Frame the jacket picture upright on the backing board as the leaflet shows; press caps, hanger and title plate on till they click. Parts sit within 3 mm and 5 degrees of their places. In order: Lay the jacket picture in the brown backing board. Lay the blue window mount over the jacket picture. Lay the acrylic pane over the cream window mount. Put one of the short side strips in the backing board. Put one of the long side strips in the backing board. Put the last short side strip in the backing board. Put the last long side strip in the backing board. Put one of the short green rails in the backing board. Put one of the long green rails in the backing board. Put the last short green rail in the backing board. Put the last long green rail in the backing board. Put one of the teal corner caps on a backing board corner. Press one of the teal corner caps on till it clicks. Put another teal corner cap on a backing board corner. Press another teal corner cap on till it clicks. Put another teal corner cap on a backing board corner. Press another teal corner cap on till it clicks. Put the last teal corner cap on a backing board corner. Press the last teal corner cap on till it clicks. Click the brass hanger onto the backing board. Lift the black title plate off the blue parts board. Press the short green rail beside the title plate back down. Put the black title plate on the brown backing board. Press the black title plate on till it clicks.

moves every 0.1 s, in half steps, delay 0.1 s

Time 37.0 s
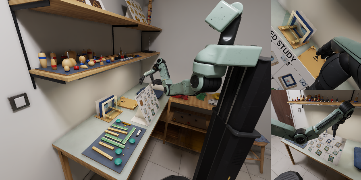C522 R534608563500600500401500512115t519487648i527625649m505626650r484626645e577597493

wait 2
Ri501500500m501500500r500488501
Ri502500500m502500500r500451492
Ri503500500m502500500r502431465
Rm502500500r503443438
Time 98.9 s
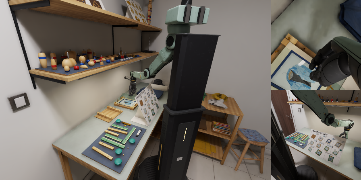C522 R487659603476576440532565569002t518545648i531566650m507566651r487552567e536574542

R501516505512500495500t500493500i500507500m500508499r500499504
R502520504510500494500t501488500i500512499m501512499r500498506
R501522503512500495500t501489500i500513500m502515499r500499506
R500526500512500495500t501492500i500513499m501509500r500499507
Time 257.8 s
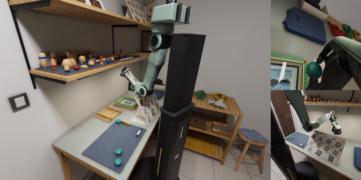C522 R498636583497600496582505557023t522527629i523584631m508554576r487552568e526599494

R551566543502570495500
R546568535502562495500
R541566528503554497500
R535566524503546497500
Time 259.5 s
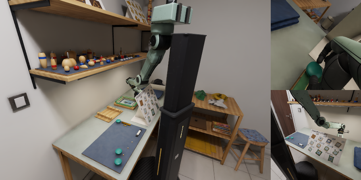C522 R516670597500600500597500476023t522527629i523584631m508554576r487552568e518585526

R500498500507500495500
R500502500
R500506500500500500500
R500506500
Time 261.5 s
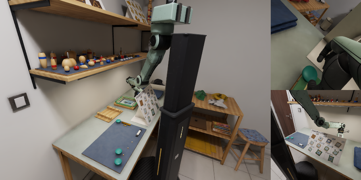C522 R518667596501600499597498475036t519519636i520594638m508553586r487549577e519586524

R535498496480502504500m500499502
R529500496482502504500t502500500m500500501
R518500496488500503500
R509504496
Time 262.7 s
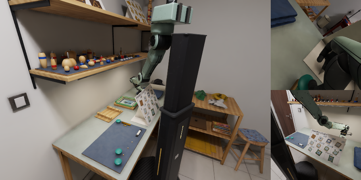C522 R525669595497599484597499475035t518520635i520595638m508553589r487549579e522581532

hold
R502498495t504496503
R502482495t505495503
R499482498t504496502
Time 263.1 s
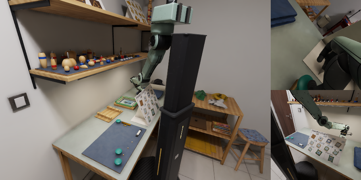C522 R525668595496599483597499475037t520517637i520595638m508553589r487549579e522582531

Rt500501500
Rt498502499
hold
R500498500t499501499
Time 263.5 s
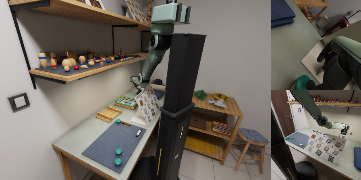C522 R525667594497599483597498475037t521517638i520595638m508553589r487549579e522583530

R498488501t500501498i500499499
R495476498500496500500
R478466494502486499500
R461464491502474499500
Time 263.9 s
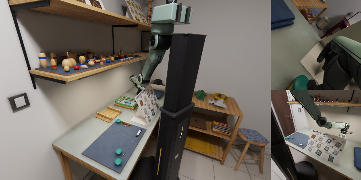C522 R524663594498599483597498478035t520519635i520594637m508553589r487549579e522584529

R438466488503462501500
R420470482503452501500
R407468473503442501500
R399464468503438501500
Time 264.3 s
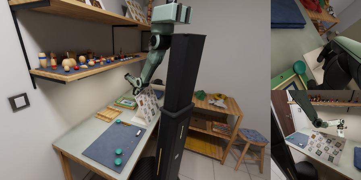C522 R510655591502599485600499509035t521519635i520594637m508553589r487549579e519589519

R397458460501438502500
R400454456501442502500
R404450450501444502500
R408450444499448503500
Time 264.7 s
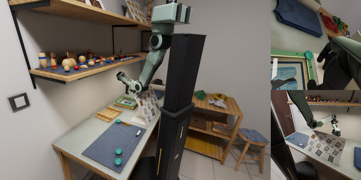C522 R488645582508599489585499552035t521519635i520594637m508553589r487549579e515594505

R412450438497450503500
R414450433498450501500
R421454423498450501500
R426462416498450501500
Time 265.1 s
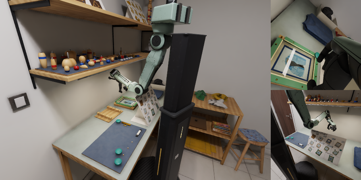C522 R469634568511599492559500581035t521519635i520594637m508553589r487549579e514597495

R435472406499448503500
R443482398499446503500
R455496391499446503500
R466508386499444503500
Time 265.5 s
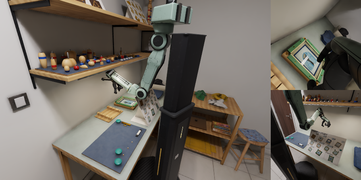C522 R455629547512599497523500597035t521519635i520594637m508553589r487549579e518599485

R476518384499444503500
R482524384499444503500
R489528385497444503500
R495530384497444503500
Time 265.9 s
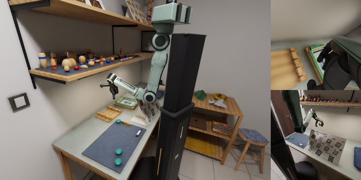C522 R450633522511599503480499598035t521519635i520594637m508553589r487549579e532603475

R500534384497444503500
R502536385495444504500
R507536386495444504500
R510536387495444502500
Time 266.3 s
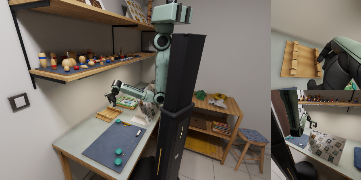C522 R450640497507599507442499581035t521519635i520594637m508553589r487549579e549603472

R512534388495442502500
R514536387495440502500
R518536387494440501500
R523536387494438501500
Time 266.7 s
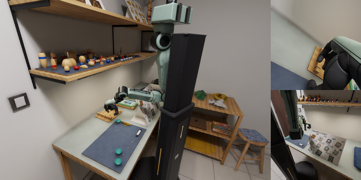C522 R453647472504600508413499548035t521519635i520594637m508553589r487549579e562601477

R527536388492436501500
R531536391492438501500
R533534392493438499500
R536534393493436499500
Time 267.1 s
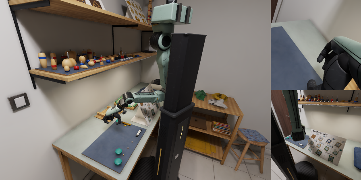C522 R459655448500600506400500503035t521519635i520594637m508553589r487549579e568599483

R538532396493438499500
R536530403493442499500
R533528411493448499500
R531528421494454496500
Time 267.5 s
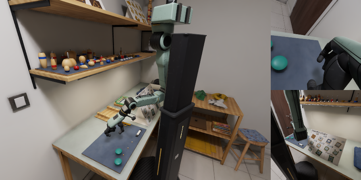C522 R467662426499600504409500459035t521519635i520594637m508553589r487549579e566599488

R528528433494460496500
R521528443495466498500
R518530457497474499500
R512530468497482499500
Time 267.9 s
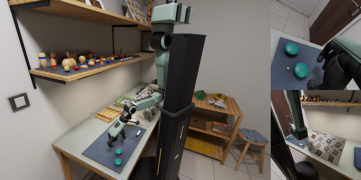C522 R473668412500600502424501435035t521519635i520594637m508553589r487549579e561600487

R507526482497490497500
R505522491497496499500
hold
R500504500
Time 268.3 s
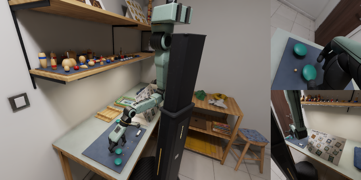C522 R474673409500600501428501430035t521519635i520594637m508553589r487549579e559601486

hold
R500500500
R500502500t501502497i501499497
R504514498t501505493i501496493
R505526498500498500500t501505494i501496494
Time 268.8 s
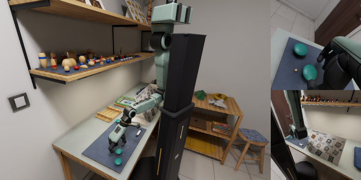C522 R474673409500600500428500430035t521519635i521593636m508553589r487549579e559601486

R502530499t501504497i501496497
R500526500i501496499
R500514500t501502500i501495500
R500506500t500502500i500495500
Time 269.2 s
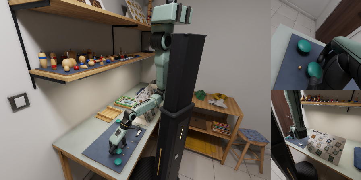C522 R475679408500600500429501430026t522525629i522587630m508553589r487549579e558601485

Rt500501500i499500500
Rt500504499i500497499m500500499r500500499
Rm500500497r500500497
Rt500505499m500500496
Rt500504499r500500497
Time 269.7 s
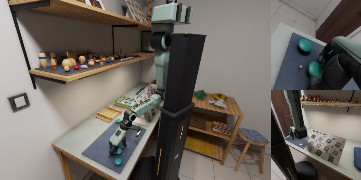C522 R475680408500600500429500430024t522526629i522585630m508553588r487549578e558601485

Rm500500498
R500500500
R500488500
R498474501
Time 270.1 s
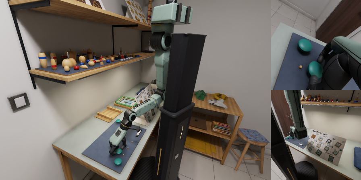C522 R475680408500600500429500430023t522527629i522585630m508553585r487549575e558601485

R494460507
R490452517
R478450536499498498500
R465452555
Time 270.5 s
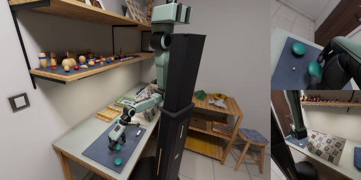C522 R473670411500600500429500430023t522527629i522585630m508553585r487549575e560601486

R458458569501498497500
R457462576i501495499m500500499r500501499
R456462580t500505499i501494498m500500498
R459464586503500497500
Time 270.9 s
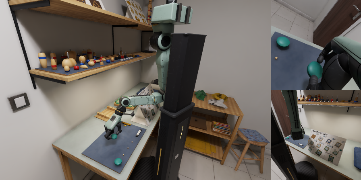C522 R464661426501600499430501429023t522527629i522585630m508553584r487549575e562601480

R462462588t500507498i501493498m500500498r500500498
R465460594502502499500
R469458599502504499500
R472456602502506499500t501509497i501492497m500500498r500501498
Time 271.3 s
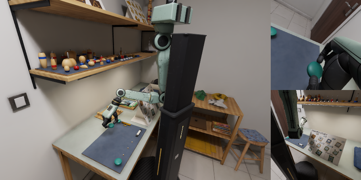C522 R456652446502600499429501429023t522527629i523585630m508553582r487550573e559602473

R476456604504508500500
R479458607504510500500t501510497i502490497m500501498r500501498
R484460609504510498500
R489460610504510498500t501511496i502489496m500500498r500500498
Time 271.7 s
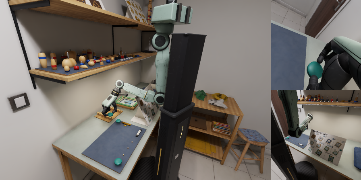C522 R451643470501600500425501434023t522527629i523585630m508553580r487551571e551603470

R490462611502512499500
R492466612502512499500t501512496i501488495m500500498r500501498
R493470614504512498500
R493474614503512497500
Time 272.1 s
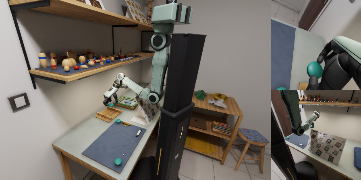C522 R449635494501600500420500440023t522527629i522585630m508553577r487551568e541603473

R491480615503512497500
R489486616501512497500i502488496m500501499
R490494618501514497500
R490504618501514497500
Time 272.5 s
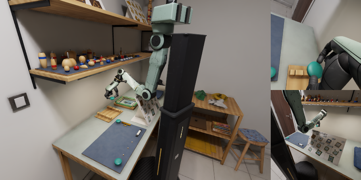C522 R447631519502600500415501448024t522527629i522585631m508554576r487552568e530602483

R489514616501514497500
R490526613502516499500
R491540609502518499500
R494552605503522501500
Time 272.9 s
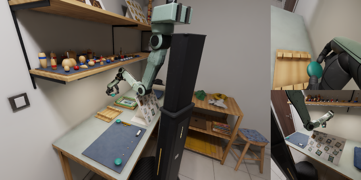C522 R445635545503600499409502458024t522527629i522585631m508554576r487552568e522598497

R495558598503522501500
R497564589503522501500
R498566580503522503500
R499564568505522502500
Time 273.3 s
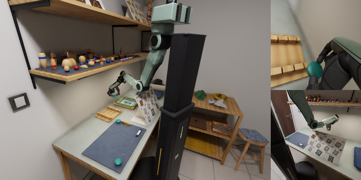C522 R444648565502600498404502473024t522527629i522585631m508554576r487552568e518594507

R500560555505520502500
R499556544503516503500
R499552533503512503500
R500544524504510500500
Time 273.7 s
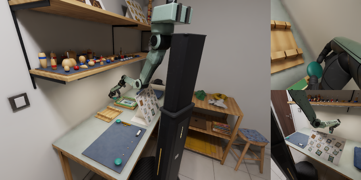C522 R444661577501600498401500486024t522527629i522585631m508554576r487552568e517591514

R500538515
R500530509503504501500
R499520503
hold
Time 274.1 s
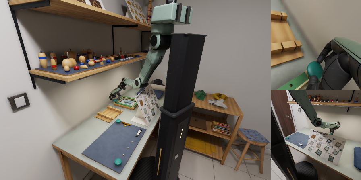C522 R444669580500600499401500490024t522527629i522585631m508554576r487552568e515589517

hold
hold
R500502500
R499506503495500498500
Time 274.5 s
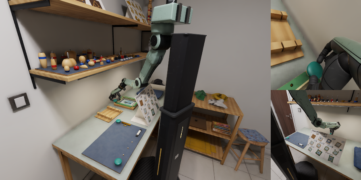C522 R444669580500600500400500490024t522527629i522585631m508554576r487552568e515589517

R499508503489500494500
R499506503491500495500
R501504502
R502504499
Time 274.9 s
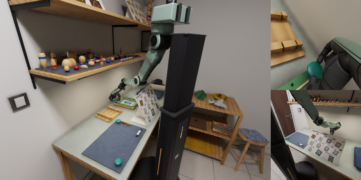C522 R443671580503600494401503490024t522527629i522585631m508554576r487552568e513586521

R502504499
R500506500
R498508501
hold
